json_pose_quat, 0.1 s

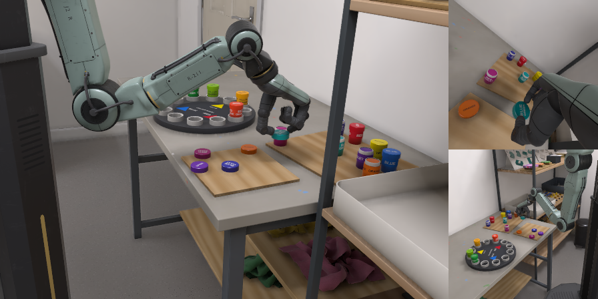R 386 -373 892, -1 0 -100, 80 -60 -1, 21, tips 23 28 130, 23 82 131, 8 53 77, -13 50 68. Base. Camera -564 -766 1273, 80 46 -39, 51 -86 3
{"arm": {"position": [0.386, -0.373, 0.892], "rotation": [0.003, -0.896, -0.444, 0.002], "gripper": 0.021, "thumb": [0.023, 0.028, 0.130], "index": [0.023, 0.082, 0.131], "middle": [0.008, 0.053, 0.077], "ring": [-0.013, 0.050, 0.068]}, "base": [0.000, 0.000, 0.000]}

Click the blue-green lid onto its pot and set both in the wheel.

{"arm": {"position": [0.432, -0.402, 0.896], "rotation": [-0.001, -0.892, -0.452, 0.001], "gripper": 0.006, "thumb": [0.024, 0.047, 0.122], "index": [0.026, 0.064, 0.123], "middle": [0.008, 0.053, 0.076]}}
